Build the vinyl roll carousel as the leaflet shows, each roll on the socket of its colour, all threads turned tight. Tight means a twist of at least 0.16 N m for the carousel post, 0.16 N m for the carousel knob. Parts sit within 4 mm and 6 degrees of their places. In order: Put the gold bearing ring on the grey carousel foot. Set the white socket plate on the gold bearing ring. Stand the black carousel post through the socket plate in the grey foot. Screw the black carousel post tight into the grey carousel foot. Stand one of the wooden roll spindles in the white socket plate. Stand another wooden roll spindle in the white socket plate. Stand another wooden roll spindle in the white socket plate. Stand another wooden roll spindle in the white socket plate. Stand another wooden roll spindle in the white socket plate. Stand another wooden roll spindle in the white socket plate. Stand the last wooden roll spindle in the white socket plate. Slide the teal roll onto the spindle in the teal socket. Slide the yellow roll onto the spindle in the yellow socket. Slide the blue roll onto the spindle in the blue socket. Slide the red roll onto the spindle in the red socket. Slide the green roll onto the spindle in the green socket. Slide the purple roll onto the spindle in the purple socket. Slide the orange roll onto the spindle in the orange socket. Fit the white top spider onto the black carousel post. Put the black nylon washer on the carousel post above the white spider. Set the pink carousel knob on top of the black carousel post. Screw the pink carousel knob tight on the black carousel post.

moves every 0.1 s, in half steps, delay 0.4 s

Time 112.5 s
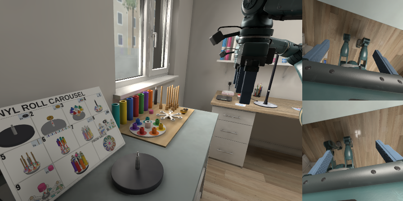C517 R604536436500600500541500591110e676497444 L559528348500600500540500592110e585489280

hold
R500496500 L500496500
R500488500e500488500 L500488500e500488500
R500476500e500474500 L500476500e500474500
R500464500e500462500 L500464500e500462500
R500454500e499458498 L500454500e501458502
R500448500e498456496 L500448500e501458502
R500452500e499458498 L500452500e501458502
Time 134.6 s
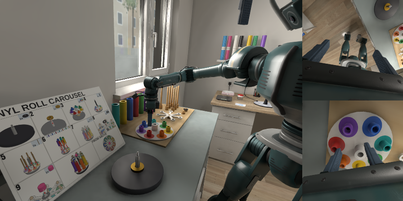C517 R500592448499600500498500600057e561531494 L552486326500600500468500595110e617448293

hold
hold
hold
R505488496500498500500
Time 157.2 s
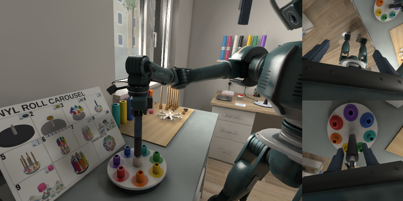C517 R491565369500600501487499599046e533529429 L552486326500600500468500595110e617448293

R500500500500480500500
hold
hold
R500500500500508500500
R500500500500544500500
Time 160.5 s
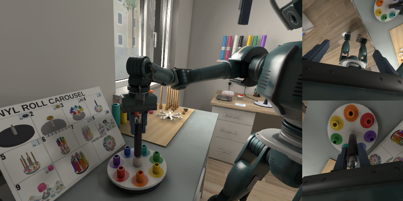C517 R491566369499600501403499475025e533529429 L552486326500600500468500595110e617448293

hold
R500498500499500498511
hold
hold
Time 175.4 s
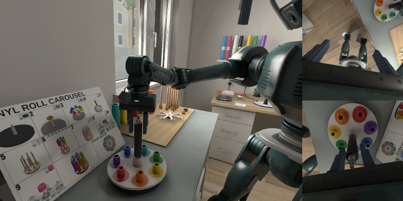C517 R491565369500600501401500513036e533529429 L552486326500600500468500595110e617448293

R500500500500394500500e499496503
R501500502499394498500
R500500500497394499500
R500500500498394501500
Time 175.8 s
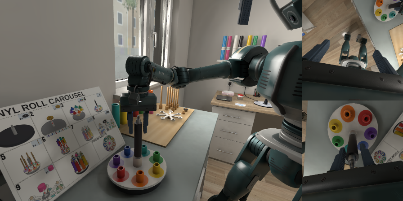C517 R491565369500600501404500472036e532528429 L552486326500600500468500595110e617448293

R500500500500394500500
R500498500500394500500
R500500500498394501500
R500500500498394501500
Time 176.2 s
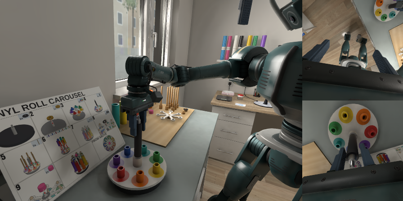C517 R491566369500600501452501412036e532526430 L552486326500600500468500595110e617448293

R500500500500394500500
R500500500500394500500
R500500500500394500500
R500500500499394498500
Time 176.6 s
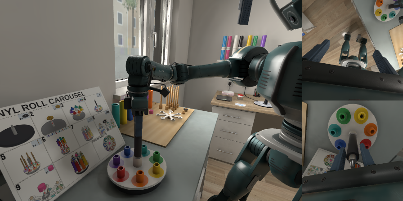C517 R491566369499600501538501407036e532524431 L552486326500600500468500595110e617448293

R500500500499394498500
R500500500498396501500
R500498500498394501500
R500500500500394500500
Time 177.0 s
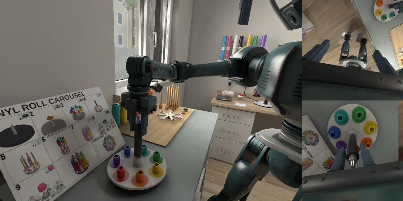C517 R491565369500600501588501452036e531522431 L552486326500600500468500595110e617448293

R499500498500394500500
R500500500500394500500
R500500500499394498500
R500500500499394498500
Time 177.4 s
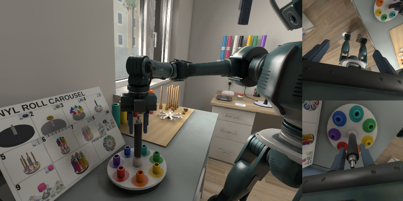C517 R491565369500600501596500528036e531521432 L552486326500600500468500595110e617448293

R500500500498394501500
R500500500498394501500
R500500500500402500500
R500500500500438500500
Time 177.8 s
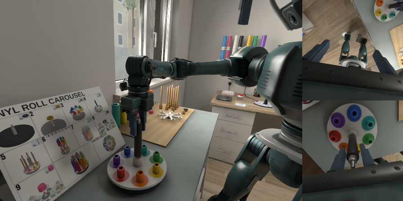C517 R491566369500600501539499592036e531519432 L552486326500600500468500595110e617448293

R500500500500476500500
R500500500
R500500500500500500478
R500500500500502500500
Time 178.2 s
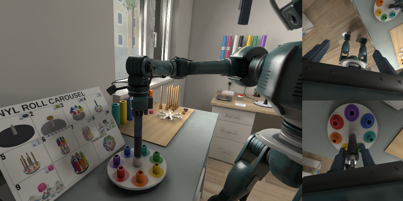C517 R491565369500600501477499597036e531518432 L552486326500600500468500595110e617448293

hold
hold
R500500500500508500500
R500500500500544500500
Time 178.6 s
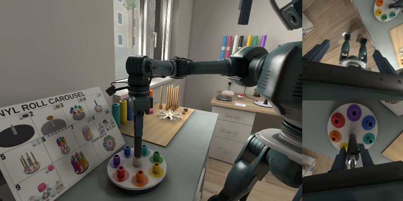C517 R491565369500600501473499596029e531518432 L552486326500600500468500595110e617448293

R500500500500582500500
R500500500500600500500e502514499
R500500500502604499500
R500500500502606499500
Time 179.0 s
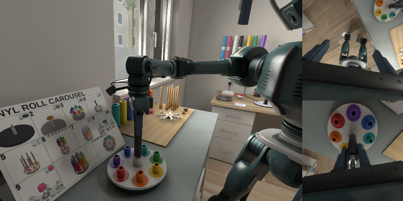C517 R491565369500600501487499599025e531518432 L552486326500600500468500595110e617448293

R500500500502606499500
R500500500502606499500
R500500500502606499500
R500500500502606499500
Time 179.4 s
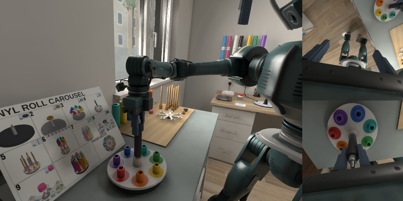C517 R491565369500600501550500586025e531520432 L552486326500600500468500595110e617447293

R500500500502608499500
R500500500502608499500
R500500500501606497500
R500500500501606497500
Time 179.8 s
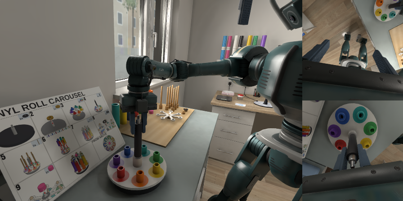C517 R491566369499600501599501516025e531521432 L552486326500600500468500595110e617448293

R500500500501606497500
R500500500501606497500
R500500500501606497500
R500500500501606497500
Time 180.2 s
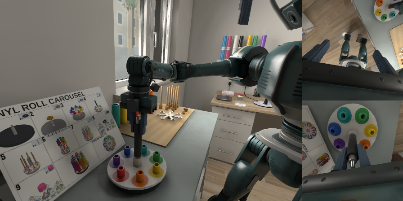C517 R491566369499600501586501450025e531522432 L552486326500600500468500595110e617448293

R500500500501606497500e504514492
R500500500501606497500
R500500500501606497500
R500500500499606498500
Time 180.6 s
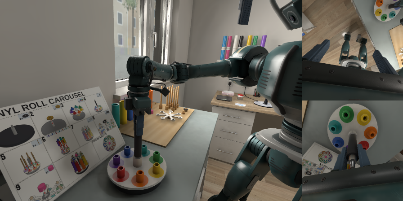C517 R491566369499600501526501403025e532524432 L552486326500600500468500595110e617448293

R500500500499608498500
R500500500499608498500
R500500500499606498500
R500500500499606498500
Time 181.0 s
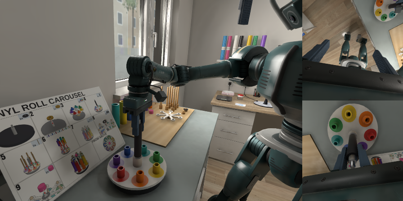C517 R491566369499600501450500413025e532526430 L552486326500600500468500595110e617447293

R501500502499600498500
R501500502499562498500
R500500500499522498500
R500500500499504498500
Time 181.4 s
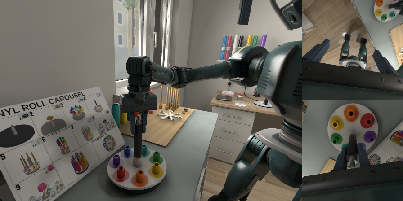C517 R491566369499600501403500474025e532528430 L552486326500600500468500595110e617447293

hold
R501500502499500498511
hold
hold
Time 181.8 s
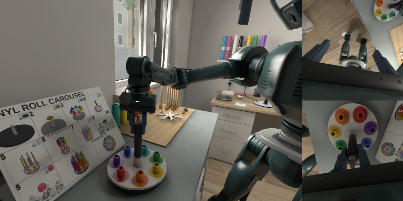C517 R491566369499600501401499511025e533529429 L552486326500600500468500595110e617447293

hold
R499498498500492500500
R499498498500456500500
R500500500500418500500
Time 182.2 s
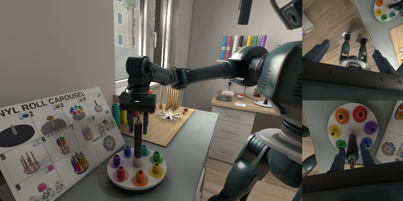C517 R491566369500600501401500512036e533529429 L552486326500600500468500595110e617447293

R500500500500400500500
R500500500498394501500
R500500500498394501500
R500500500500394500500
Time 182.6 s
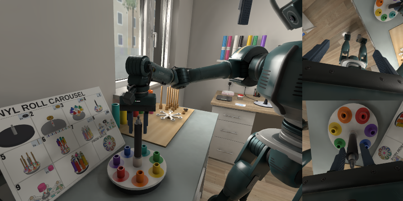C517 R491565369500600501402500481036e532528429 L552486326500600500468500595110e617447293

R500500500500394500500
R500500500499394498500
R500500500499396498500
R500500500498394501500
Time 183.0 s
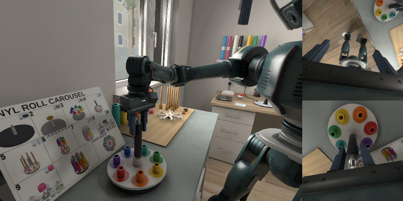C517 R491565369499600501436500423036e532526430 L552486326500600500468500595110e617448293

R500500500498394501500e499498503
R500498500500394500500
R500500500500394500500
R500500500498394501500
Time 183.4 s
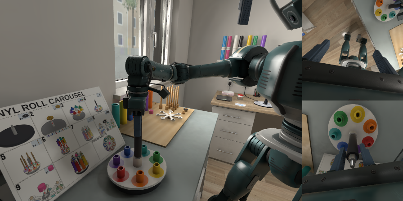C517 R491566369500600501509501400036e532524431 L552486326500600500468500595110e617447293

R500500500498394501500
R500500500500394500500
R500500500500394500500
R500500500499394498500
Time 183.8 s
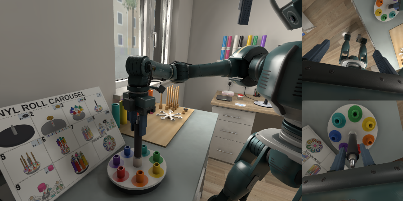C517 R491566369500600501577501436036e531523431 L552486326500600500468500595110e617448293

R500500500499394498500
R500500500498396501500
R500500500498394501500
R500500500500394500500
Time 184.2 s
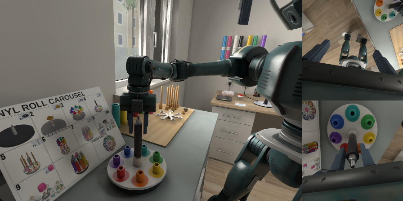C517 R491566369500600501600500509036e531521432 L552486326500600500468500595110e617448293

R500500500500394500500
R500500500500394500500
R500500500500394500500
R499498498500402500500
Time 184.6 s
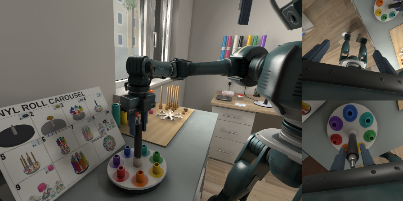C517 R491566369500600501564499577036e531520432 L552486326500600500468500595110e617448293

R499500498500438500500
R500500500500476500500
hold
R501500502500500500478
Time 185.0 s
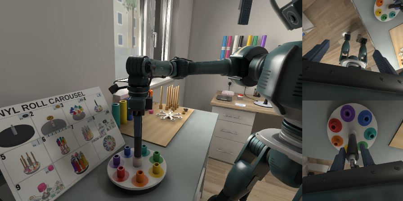C517 R491566369500600501492499600036e531518432 L552486326500600500468500595110e617448293

hold
hold
hold
R500500500500508500500
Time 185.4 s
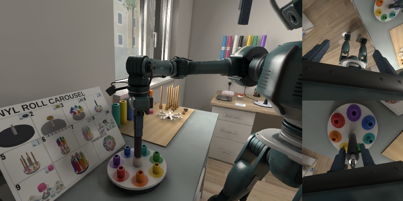C517 R491565369500600501474499596036e531518432 L552486326500600500468500595110e617448293

R500500500500546500500
R500500500500588500500
R500500500500608500500e502514499
R500500500500612500500
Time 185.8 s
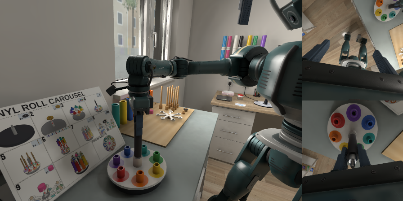C517 R491565369500600501474499597025e531518432 L552486326500600500468500595110e617448293

R500500500500612500500
R500500500500612500500
R500500500502612499500
R500500500502612499500
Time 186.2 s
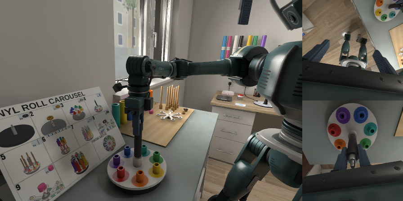C517 R491565369500600501537499593025e531519432 L552486326500600500468500595110e617448293

R500500500502614499500
R500500500502614499500
R500500500502614499500
R500500500502612499500
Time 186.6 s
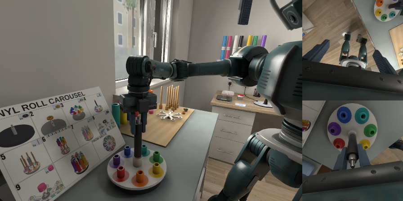C517 R491565369500600501593500536025e531521432 L552486326500600500468500595110e617448293

R500500500502612499500
R500500500501612497500
R500500500501612497500
R500500500501612497500
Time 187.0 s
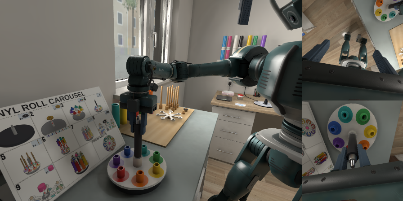C517 R491565369499600501584501446025e531522432 L552486326500600500468500595110e617448293

R500500500501614497500e504516492
R500500500501612497500
R500500500501612497500
R500500500501614497500
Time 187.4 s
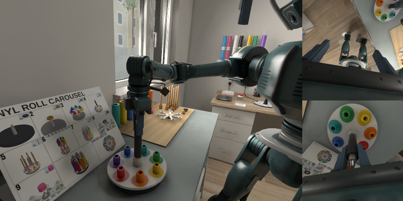C517 R491565369499600501517501401025e532524431 L552486326500600500468500595110e617448293

R500500500501612497500
R500500500501612497500
R500500500501612497500
R500500500499606498500
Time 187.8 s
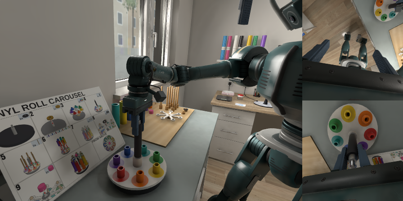C517 R491565369499600501438500421025e532527430 L552486326500600500468500595110e617448293

R500500500499576498500
R501500502502544499500
R499500504502522499500
R499500504501514497500
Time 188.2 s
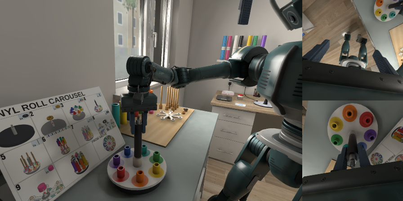C517 R491565369499600501401499489026e533529429 L552486326500600500468500595110e617448293

hold
hold
R501500504502504499511
hold
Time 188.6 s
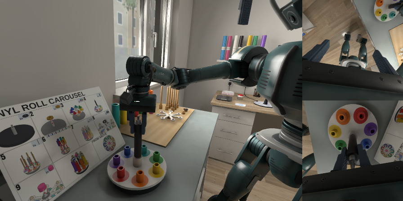C517 R491565368499600501400499509025e533529429 L552486326500600500468500595110e617448293

hold
R500500500499502498500
hold
hold
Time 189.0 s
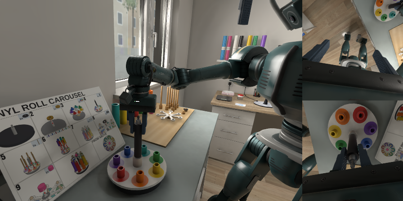C517 R491565369499600501401499511032e533529429 L552486326500600500468500595110e617448293

hold
R500486500
R501470502500498500500
R501452515500492500500
R500442530498484501500
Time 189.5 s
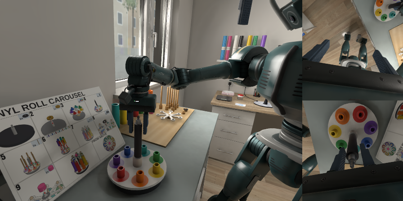C517 R491565369500600501401500512036e533529429 L552486326500600500468500595110e617448293

R500446547498474501500e492462550
R502460559498466501500e493458564
R504472564498464501500e499458573
R506482564497462499500e506464575
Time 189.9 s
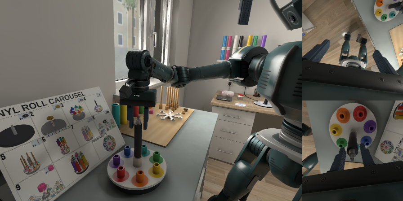C517 R491558371500600501400500508036e532525431 L552486326500600500468500595110e617448293

R507488566497462499500e509468571
R507490566499462498500e512468568
R507494566499462498500e514480561
R506496564497462499500
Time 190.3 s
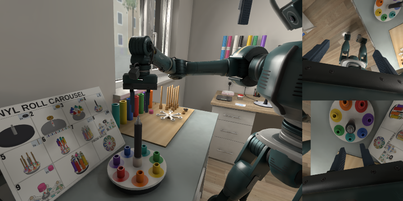C517 R492550382499600500401499487036e531518443 L552486326500600500468500595110e617448293

R506498564497464499500
R507498566497464499497
R509502567499462498500
R510504564499462498500
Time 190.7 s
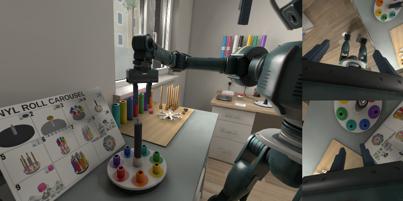C517 R493548396501600499409500460036e534512457 L552486326500600500468500595110e617448293

R510502564499462498500
R510502564499464498500
R511504566499462496500
R510506564499462496500
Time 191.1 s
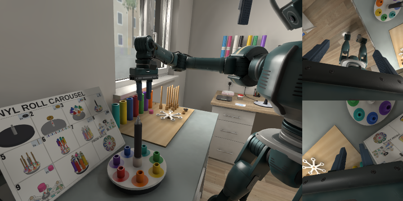C517 R495548410502600498423500436033e538513469 L552486326500600500468500595110e617448293

R512506564499462498500
R514504563499464498500
R515504565499464498500
R515504565499462498500
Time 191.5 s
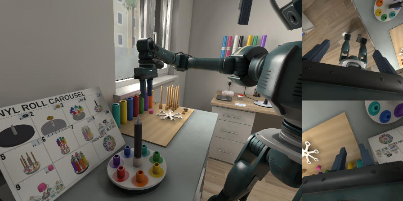C517 R497549424505600498444501417033e544514479 L552486326500600500468500595110e617448293

R515504565499462498500
R515504565501462497500
R517504564501462497500
R517504564499462498500
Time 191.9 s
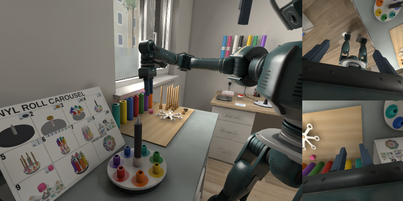C517 R500550438508600499469501405033e551514487 L552486326500600500468500595110e617448293

R517504564499462498500
R519504565501462497500
R521504563501464496500
R521506563501464497500
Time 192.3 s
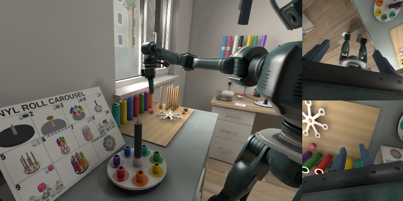C517 R503551452510600501497502400033e558514494 L552486326500600500468500595110e617448293

R521506563501462497500
R521504565501462497500
R522504562501462497500
R524504561501462497500
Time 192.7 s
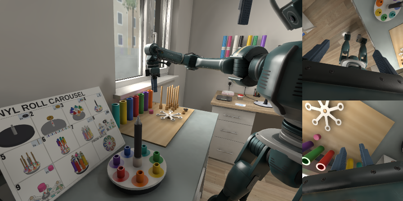C517 R508552467512599504528501404033e567513501 L552486326500600500468500595110e617448293

R524504561501462497500
R525504563502462499500
R526504561502462499500
R528504560501462497500
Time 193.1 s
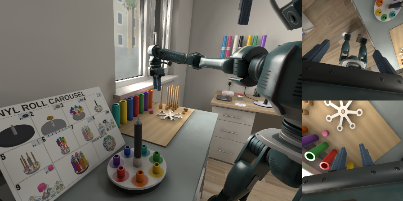C517 R512553479512599508550501414033e574512505 L552486326500600500468500595110e617448293

R530504559501462497500
R530504559502462499500
R531504557502464499500e545496512
R533504556502464499500e548502510
